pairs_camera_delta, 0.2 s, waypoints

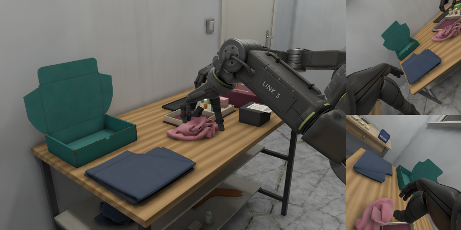R 134 -107 1269, -14 94 31, -94 -2 -35, 31, tips 13 18 104, 20 61 105, 6 61 106, -8 34 56, -18 32 50. L 75 19 739, 3 93 37, 79 20 -58, 81, tips 13 11 103, 20 -89 104, 5 -90 105, -9 -34 57, -18 -33 51. Base. Camera 1376, -3 -93 -36

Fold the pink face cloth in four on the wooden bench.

R: position x=+0 y=+12 z=+5 grip=+5 thumb thumb_x=+0 thumb_y=-3 thumb_z=+0 index index_x=+0 index_y=+3 index_z=+0 middle middle_x=+0 middle_y=+2 middle_z=-1 ring ring_x=+0 ring_y=+0 ring_z=+0 little little_x=+0 little_y=+0 little_z=+0 | L: position x=+0 y=+0 z=+0 thumb thumb_x=+0 thumb_y=+0 thumb_z=+0 index index_x=+0 index_y=+0 index_z=+0 middle middle_x=+0 middle_y=+0 middle_z=+0 ring ring_x=+0 ring_y=+0 ring_z=-2 little little_x=+0 little_y=+0 little_z=-1 | base forward=+0 left=+0 turn_left=+0.0
